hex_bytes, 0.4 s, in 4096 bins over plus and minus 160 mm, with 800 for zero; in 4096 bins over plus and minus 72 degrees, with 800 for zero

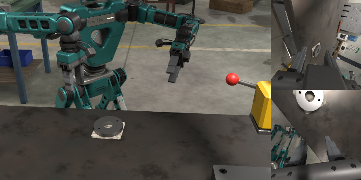R -205 469 944, 0 100 0, -44 0 -90, 48. L 137 492 1062, -31 53 -79, -20 -85 -49, 50. Camera 619, 0 46 89, 100 0 0

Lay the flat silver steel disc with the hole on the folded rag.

done
